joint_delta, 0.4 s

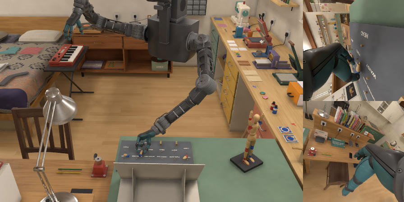R joints 107 79 -67 104 -93 94 -156, 478 -434 609, 0 0 -100, 100 0 0, 96, tips 15 -12 123, 21 106 124, 4 106 125, -13 107 122. L joints 63 31 -118 75 -42 -31 65, 629 147 31, 80 24 -55, -29 96 0, 17, tips 15 -24 124, 15 -70 125, 6 -43 74, -10 -40 66. Torso joints 764. Base. Camera 1711 886 1186, -73 -45 -52, -52 85 0

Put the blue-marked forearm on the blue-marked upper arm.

Rt500500500i500500500 L482491510471465512526499t500500500i500500500m500500500r500500500 B500500500
